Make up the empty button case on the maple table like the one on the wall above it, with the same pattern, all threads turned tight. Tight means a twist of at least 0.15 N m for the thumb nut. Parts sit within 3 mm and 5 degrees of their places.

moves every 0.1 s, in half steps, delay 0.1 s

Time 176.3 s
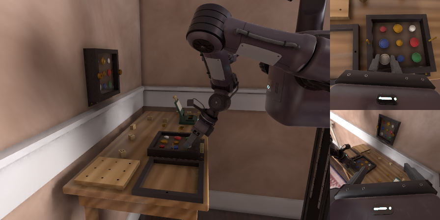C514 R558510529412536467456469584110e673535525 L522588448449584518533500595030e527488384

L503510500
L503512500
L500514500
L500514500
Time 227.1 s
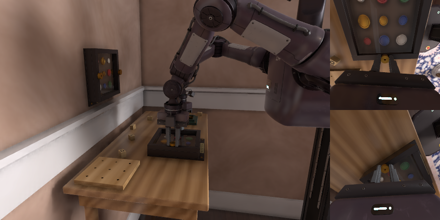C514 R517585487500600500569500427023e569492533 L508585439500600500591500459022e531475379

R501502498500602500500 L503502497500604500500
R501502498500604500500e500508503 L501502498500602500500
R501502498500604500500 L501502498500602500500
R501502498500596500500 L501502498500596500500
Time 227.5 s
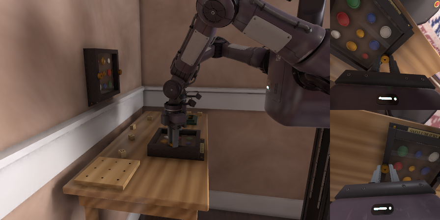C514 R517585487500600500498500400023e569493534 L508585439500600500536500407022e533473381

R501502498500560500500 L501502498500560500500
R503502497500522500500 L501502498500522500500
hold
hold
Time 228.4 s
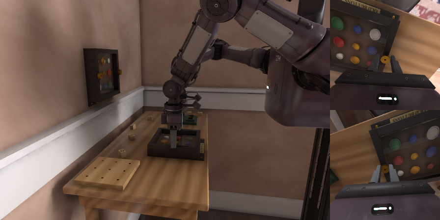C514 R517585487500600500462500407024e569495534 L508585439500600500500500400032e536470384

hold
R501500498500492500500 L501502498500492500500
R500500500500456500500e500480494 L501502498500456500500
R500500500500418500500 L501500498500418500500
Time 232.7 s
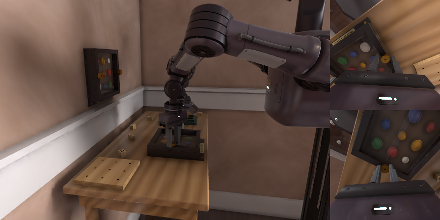C514 R517584487500600500408500461023e569482529 L508585439500600500429500430032e525490372

hold
hold
R501500498500508500500 L504500498503506500500
R501500498500544500500 L504500498503544500500e506480502
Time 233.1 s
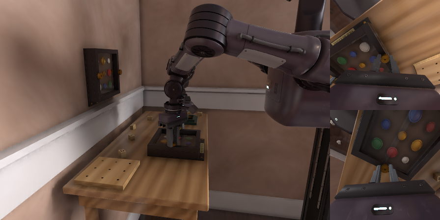C514 R517584487500600500408500462023e569482529 L508585439500600500429500430022e525490372

R501500498502582501500 L504500498500584500500
R501500498502600501500 L504500498500600500500
R501500498500604500500 L503500500500604500500e512466513
R501500498500604500500 L503500500500604500500
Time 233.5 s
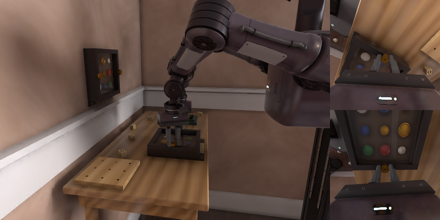C514 R517585487500600500402500522023e569485531 L508585439500600500402500482022e526487373

R501500498500602500500 L503500500500604500500
R501500498500602500500 L504500498500604500500e517466517
R501500498500604500500 L504500498500604500500
R501500498500604500500e497508500 L503500500500604500500
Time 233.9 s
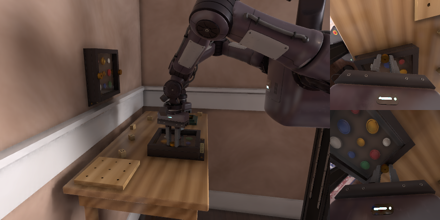C514 R517585487500600500446500584023e569490533 L508585439500600500418500558022e528480376

R501500498500604500500 L503500500500604500500
R501500498500604500500e497492495 L503500500500604500500e512480510
R501500498500604500500 L503500500500604500500
R501500498500604500500e497500497 L503500500500604500500e506492502
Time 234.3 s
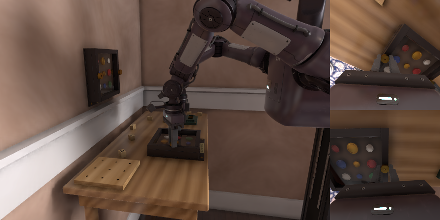C514 R517585487500600500522500598023e569492534 L508585439500600500483500599022e531475379

R501500498500602500500e498488493 L503500500500604500500e497502495
R501500498500602500500 L503500500500604500500
R501500498500604500500e497500497 L503500500502604501500e504492501
R501500498500604500500e498488493 L503500500502604501500e501498496
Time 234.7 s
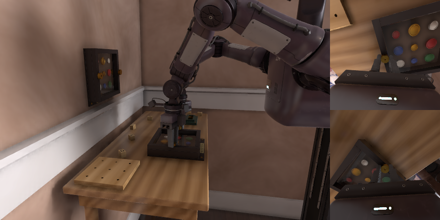C514 R517585487500600500584500554023e569492534 L508585439500600500558500581022e532475380

R501500498500604500500 L503500500500604500500e501498498
R501500498500604500500e498502499 L503500500500602500500e501498498
R501500498500604500500e498492496 L503500500500602500500e501498498
R503500500500604500500e498490496 L503500500500604500500e504492501
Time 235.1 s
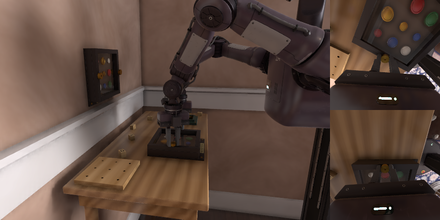C514 R517585487500600500598500478023e569492534 L508585439500600500599500517022e531475379

R503500500500602500500 L503500500500604500500e503494500
R503500500500604500500e498492496 L503500500500604500500e500498497
R503500500500604500500 L503500500500604500500e503494500
R501500498500604500500e500502500 L503500500500602500500e503496500
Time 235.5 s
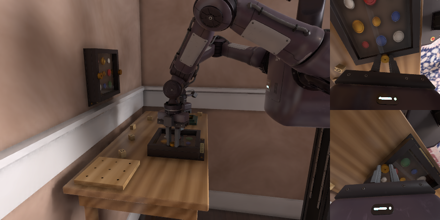C514 R517585487500600500554500416023e569491533 L508585439500600500581500442022e531475379

R501500498500604500500 L503500500500602500500
R501500498500604500500e498498499 L503500500500604500500
R501500498500596500500e500488497 L503500500500598500500
R501500498500560500500 L503500500500560500500
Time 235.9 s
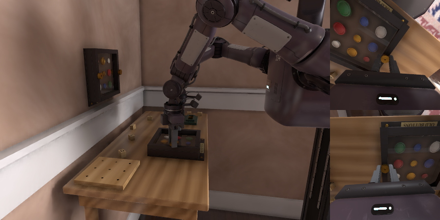C514 R517585487500600500479500402023e569493534 L508585439500600500517500402022e533472381

hold
L504500498500502500500
L504500498500500500500
R501500498500500500510 L504500498500500500510
hold
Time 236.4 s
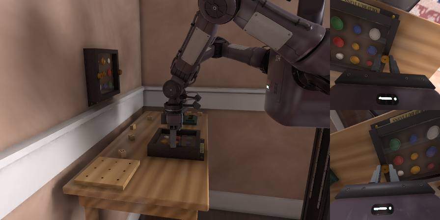C514 R517585487500600500462500408023e569493534 L508585439500600500499500400022e535471383

hold
hold
hold
hold
R503502497500492500500 L498502499500492500500
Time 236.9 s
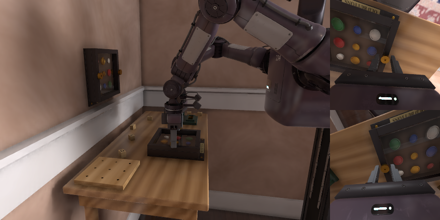C514 R517584487500600500462500408033e569493534 L508584439500600500499500400032e535470383

R503502497500456500500e500484494 L500502497500456500500
R503502500500418500500 L500502497500416500500
R501500498500400500500 L500502497500400500500
R501500498500396500500e501478493 L501502498500398500500
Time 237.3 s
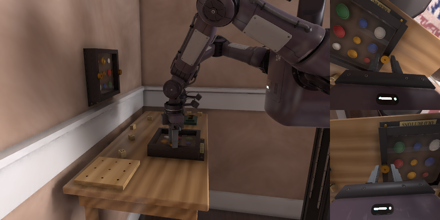C514 R517585487500600500493500400033e569491533 L508585439500600500532500405032e533473381

R501500498500396500500 L501502498500396500500
R501502498500398500500e499474489 L501500498502396501500
R501502498500398500500 L501500498500398500500
R501500498502396501500 L501502496500396500500
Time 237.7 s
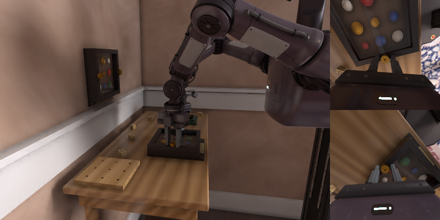C514 R517585487500600499566499425033e569487531 L508585439500600500589500455032e529479376

R501500498500396500500e501490496 L501502498500396500500
R503500497500396500500 L501502498500398500500
R501502498500396500500 L501502498500398500500
R501500498500398500500e500498500 L503500497500396500500
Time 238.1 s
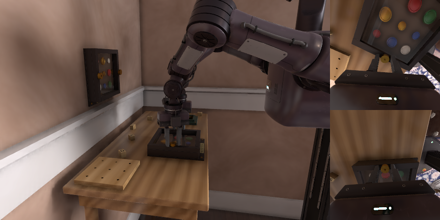C514 R517585487500600500600500493033e569485530 L508585439500600500595500531032e526486373

R501500498500398500500 L503502497500396500500
R501502498499396502500e500498500 L501502498499396502500e497512497
R501502498499396502500 L501502498500396500500e502494501
R503502500500396500500e501488496 L501500498500398500500
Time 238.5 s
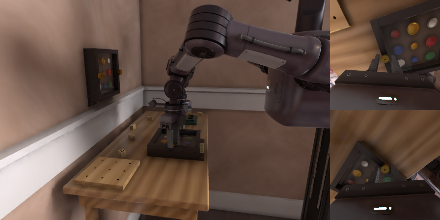C514 R517584487500600500575500566033e569485530 L508585439500600500545500590032e524491371

R501500498502396501500e500502500 L501500498500398500500e500496500
R501500498502398501500 L501502498500396500500e500500500
R501500498500398500500e500492497 L501502498500396500500e503492505
R501500498500396500500e500500500 L503502497500396500500e502494501
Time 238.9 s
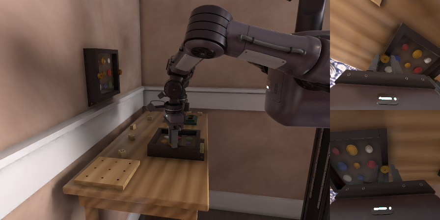C514 R517585487500600500507500600033e569484530 L508584439500600500469500595032e524491371

R501502498500396500500 L501500498500398500500e503490503
R501502498500396500500e500500500 L501502498500398500500e502496501
R503500497500396500500 L501500498500396500500e502494501
R501502498500396500500e500492497 L501502498500396500500e500496500
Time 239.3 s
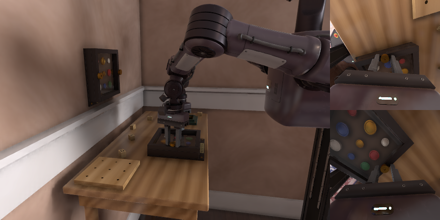C514 R517584487500600500434500575033e569485530 L508584439500600500411500545032e524491372

R501500498500396500500e500500500 L501502498500398500500e503490503
R501502498500398500500 L501502498500396500500e502496501
R501502498500398500500 L501500498500396500500e503490500
R501500498500404500500 L503500497500404500500
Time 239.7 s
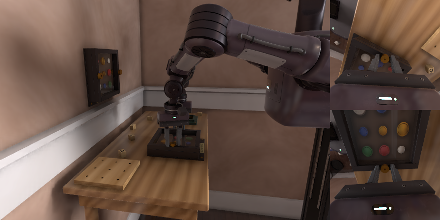C514 R517585487500600500400500507033e569485530 L508585439500600500405500469032e524491372

R501500498500440500500 L503500497500440500500
R501500498500478500500 L501502498
hold
hold
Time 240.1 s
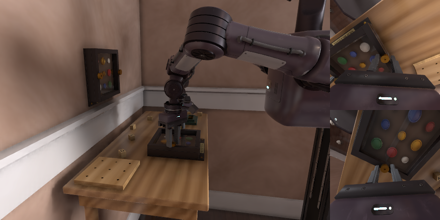C514 R517584487500600500408500461033e569482529 L508584439500600500429500429032e524492371

R503502497500502500468 L501502498500500500468
hold
R501502498
hold
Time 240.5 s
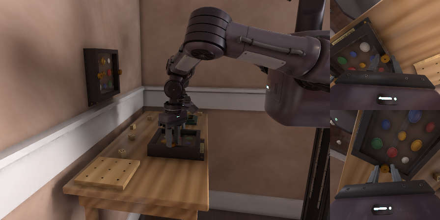C514 R517584487500600500408500461033e569482529 L508584439500600500429500429032e524492372

hold
hold
R501500498500506500500 L503502497502506501500
R501500498500542500500 L501502498502542501500e506478502
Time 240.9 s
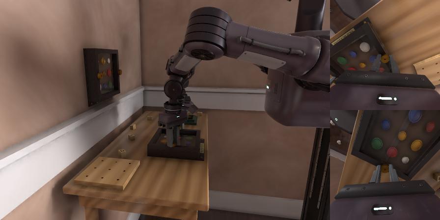C514 R517584487500600500408500461023e569482529 L508584439500600500429500429022e524492372

R501500498502580501500 L503502497500580500500
R501500498500598500500 L503502497500598500500
R501500498500600500500 L503502497500600500500e511468512
R501500498500600500500 L501502498500600500500
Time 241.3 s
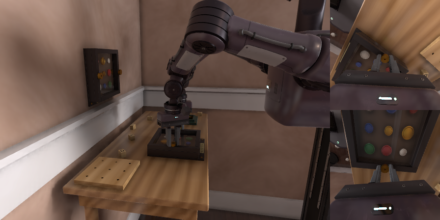C514 R517584487500600500401500511023e569485531 L508584439500600500404500472022e525488372

R501500498500600500500 L501502498500600500500
R501500498500602500500e500510503 L501502498500602500500
R501500498500602500500 L501502498500602500500e515466516
R501500498500600500500 L501502498500600500500
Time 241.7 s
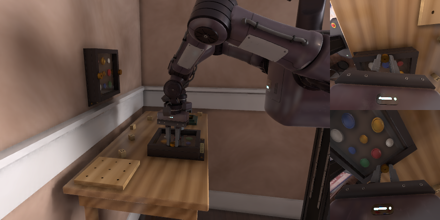C514 R517585487500600499436500576023e569489532 L508585439500600500411500547022e527482375

R501500498500600500500 L501502498500600500500
R501500498500600500500e498498499 L501502498500600500500e520468517
R501500498500600500500e498488493 L501502498502600501500e515474513
R501500498500600500500 L501502498502600501500e510484506
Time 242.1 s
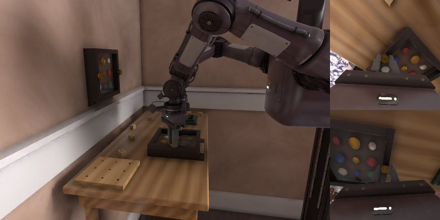C514 R517585487500600500506501600023e569492534 L508585439501600500468500595022e531476378

R501500498500602500500e498502499 L501502498502600501500e503494500
R501500498500602500500e497490495 L501502498502602501500e498502496
R501500498500600500500 L501502498502600501500e501498498
R501500498500600500500e498500499 L501502498502600501500e501498498
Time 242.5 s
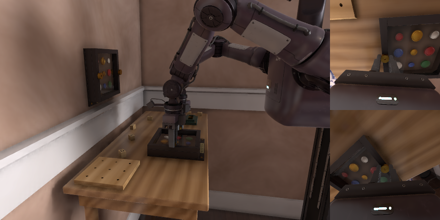C514 R517585487500600500574501568023e569491533 L508585439500600500543500590022e531475379

R501500498500600500500e497490495 L501502498502600501500e503494500
R501500498500600500500 L501502498502602501500e503494500
R501500498498602499500 L503502500500602500500e501498498
R501500498498602499500e500494497 L503502500500600500500
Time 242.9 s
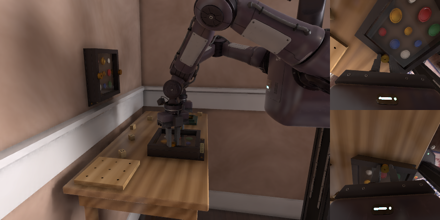C514 R517585487500600500600500499023e569492533 L508585439500600500593500536022e531475379

R501500498500602500500e498486493 L503502500500602500500e503494500
R501500498500602500500 L503502500500604500500e497502495
R501500498500596500500e498492496 L503502497500596500500e500498497
R501502498500562500500 L503502497500560500500
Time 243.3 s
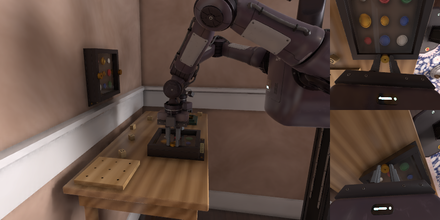C514 R517585487500600499572500430025e569492534 L508585439500600500593500462025e531475379

L501502498500522500500
hold
hold
R503502500501500498510 L501500498500500500510
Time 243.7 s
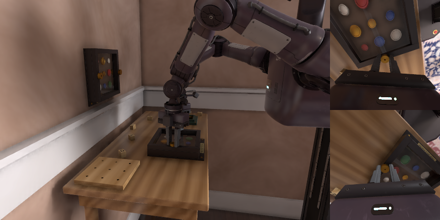C514 R517585487500600499551500414024e569491533 L508585439500600500579500439024e532474380

hold
hold
hold
hold
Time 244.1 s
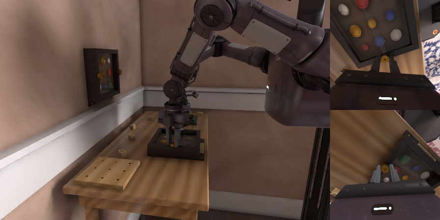C514 R517585487500600500551500414031e569491533 L508585439500600500579500439024e532474380

hold
R500496497500494506500 L500498497503494503500
R497488497500484516500e521480510 L498490499508484512500
R497478497500476521500e530482518 L497478500511476518500
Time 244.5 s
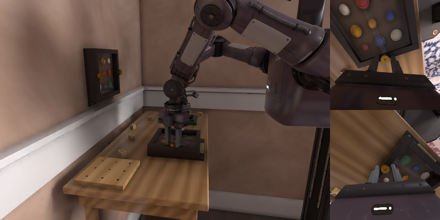C514 R517584487499600500552500415034e569491534 L508584439499600501580501441034e532474379

R497468497500474521500e533486520 L498470499511474518500
R496462502503474521500e536482520 L495464496513474516500
R496456507505474522500e541480520 L494458492514474517500
R500454516506474521500 L492452485514474517500
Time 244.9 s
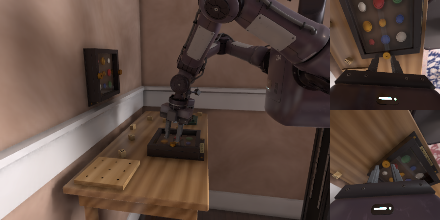C514 R516578487483599499566510426034e577488538 L507578439485599508589516457034e533471372

R502452525506474521500 L491452474515474516500
R504454532506474521500 L489456467517474514500
R504460538507476522500 L488462461518476516500
R504468538510476522500 L488468461518476516500
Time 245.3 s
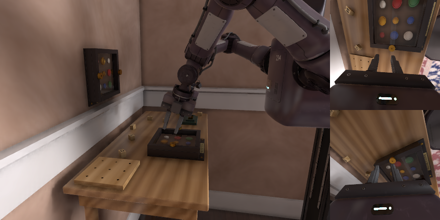C514 R516567493467595498577525441034e589487545 L505567435471595515592532479034e536466360

R503472534510476522500 L489472467520476514500
R503476527507482516500 L491476471515482510500
R503482521503492508500 L494484476506492505500
R502490513 L497490485
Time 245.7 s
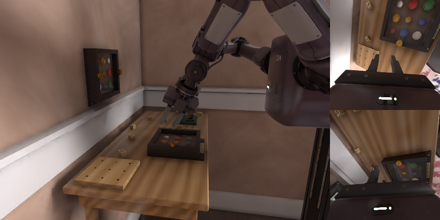C514 R517560500454589497580540456034e604492551 L502560428458588521590543499034e540466347

R502498504 L499498492
hold
hold
hold
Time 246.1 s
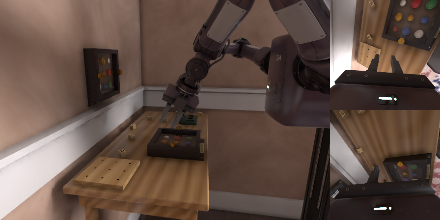C514 R517559502453588497580541457034e606493552 L502559426458588521590543500034e541465345

R501500498
hold
hold
hold
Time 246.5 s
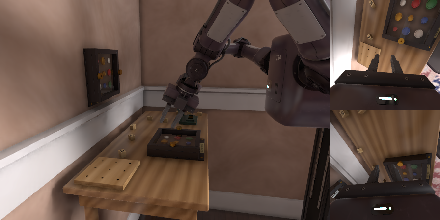C514 R517559502453588497580541457034e606493552 L502559426458588521590543500034e541465345

hold
hold
hold
hold
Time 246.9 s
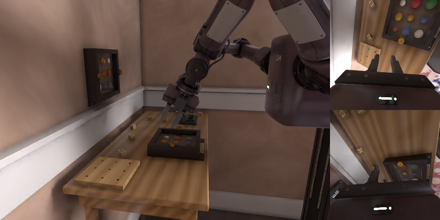C514 R517559502453588497580541457034e606493552 L502559426458588521590543500034e541465345

done
